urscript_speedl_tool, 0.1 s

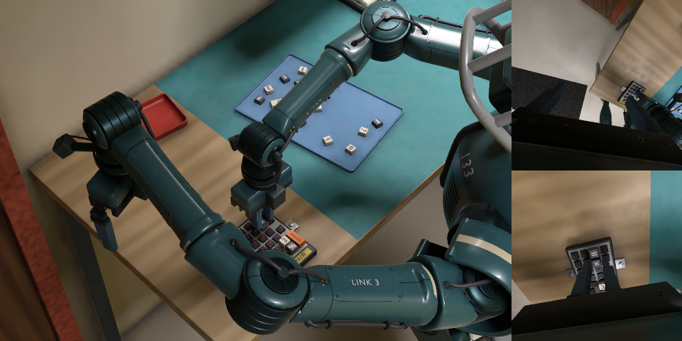R -10 1290 920, 0 100 0, 71 0 71, 21. L -202 1034 747, 0 100 0, 48 0 88, 110. Base. Camera 1340, -1 78 62, 100 2 0

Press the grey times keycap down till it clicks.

speedl(in_tool([0.000, 0.000, 0.000, 0.00, 0.00, 0.00]), a=5) # right
rq_move(255) # right
speedl(in_tool([0.000, 0.000, 0.000, 0.00, 0.00, 0.00]), a=5) # left
rq_move(0) # left
set_base([0.000, 0.000, 0.00])
